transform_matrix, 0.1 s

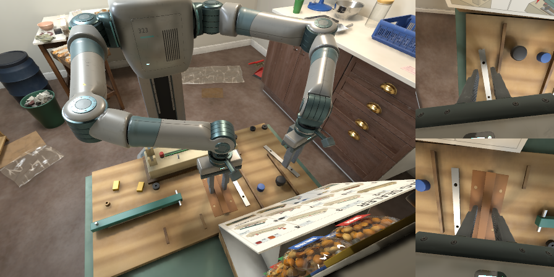R 649 38 34, 0 0 -100, -7 -100 0, 37. L 655 329 51, 0 0 -100, 21 -98 0, 31. Base. Camera 982 -131 688, -63 25 -73, 36 93 0
right matrix: 0.998 -0.069 0.000 0.649 -0.069 -0.998 0.000 0.038 0.000 0.000 -1.000 0.034; gripper: 0.037
left matrix: 0.977 0.214 0.000 0.655 0.214 -0.977 -0.001 0.329 -0.001 0.001 -1.000 0.051; gripper: 0.031
base: 0.000 0.000 0.000

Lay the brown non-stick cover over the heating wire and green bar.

right matrix: 0.998 -0.070 0.001 0.649 -0.070 -0.998 0.000 0.037 0.001 0.000 -1.000 0.033; gripper: 0.000
left matrix: 0.977 0.214 0.000 0.655 0.214 -0.977 -0.001 0.329 0.000 0.001 -1.000 0.051
